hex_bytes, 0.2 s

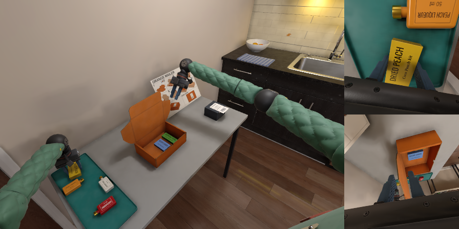R -11 588 951, -40 79 -46, 75 -1 -66, 29. L -564 795 572, 0 100 0, -86 0 -51, 53. Base. Camera 816, -2 61 79, 100 4 0

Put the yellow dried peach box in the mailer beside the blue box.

8047FA805800800800BC88397B85898048047E49BC800800800
